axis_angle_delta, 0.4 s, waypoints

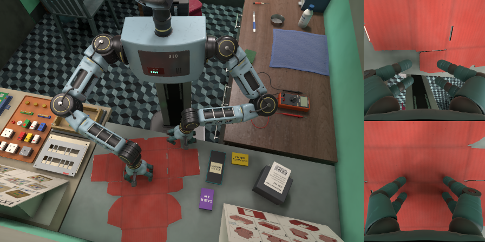R 488 -119 820, 14 1 -99, 9 -100 0, 70, tips 19 -43 131, 19 43 131, -19 46 131, -19 -46 131. L 315 50 828, 2 -24 -97, 8 -97 24, 40, tips 19 28 113, 19 -28 113, -19 -28 113, -19 28 113. Base. Camera 748 105 1834, -47 -4 -88, -3 100 -3

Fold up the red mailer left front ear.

right position: 0.0 1.1 0.2; rotation: 0.16 -0.96 0.25 0.5; gripper: 6.9; thumb: 0.0 0.1 0.0; index: 0.0 -0.1 -0.1; middle: 0.0 -1.0 0.1; ring: 0.0 -0.2 0.1
left position: 0.0 0.0 -0.1; rotation: -0.04 0.38 0.93 0.5; thumb: 0.0 0.0 0.0; index: 0.0 0.0 0.0; middle: 0.0 0.0 0.0; ring: 0.0 0.0 0.0
base: 0.0 0.0 0.0
